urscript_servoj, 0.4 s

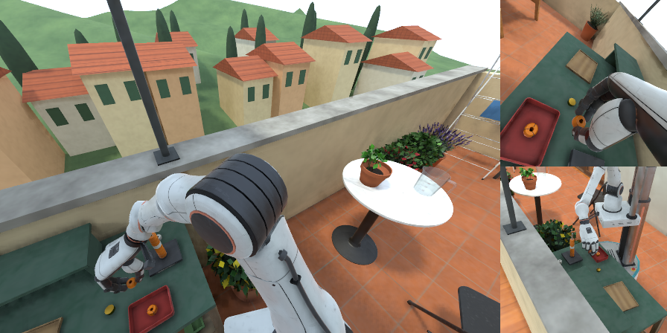R joints -47 22 112 46 43 -111, 350 486 870, 0 1 -100, -21 98 1, 20, tips 22 46 176, 34 88 178, 9 87 178, -14 58 83, -30 58 75. Torso joints 487. Base. Camera 25 141 1565, 77 -16 -62, -20 -98 0
servoj([-0.8119, 0.3890, 1.9531, 0.7947, 0.7452, -1.9333])
rq_move(217)
set_thumb([0.022, 0.046, 0.176])
set_index([0.034, 0.088, 0.178])
set_middle([0.009, 0.087, 0.178])
set_ring([-0.014, 0.058, 0.083])
set_little([-0.030, 0.058, 0.075])
set_torso([0.487])
set_base([0.000, 0.000, 0.0000])

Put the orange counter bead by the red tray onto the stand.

servoj([-0.7703, 0.2637, 1.8487, 0.5229, 0.9560, -1.7489])
rq_move(244)
set_thumb([0.022, 0.057, 0.174])
set_index([0.032, 0.082, 0.176])
set_middle([0.009, 0.081, 0.176])
set_ring([-0.014, 0.060, 0.079])
set_little([-0.031, 0.060, 0.072])
